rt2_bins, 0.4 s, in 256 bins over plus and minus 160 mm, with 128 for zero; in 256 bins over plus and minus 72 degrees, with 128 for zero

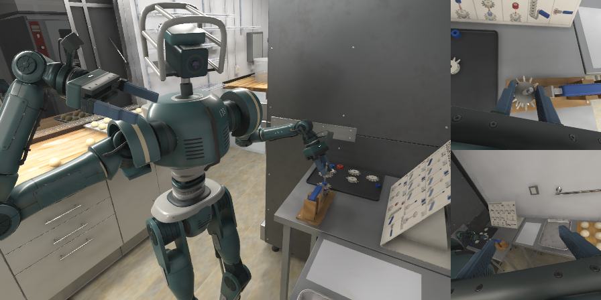R 230 -243 553, 67 64 -37, 67 -74 -8, 110. L 280 488 124, 59 -2 -81, -3 -100 0, 34. Base. Camera 721 -463 677, -68 60 -41, 68 73 -5

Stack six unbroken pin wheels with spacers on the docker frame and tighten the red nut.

0 128 128 128 128 128 128 0 129 128 104 128 128 128 255 128 128 128
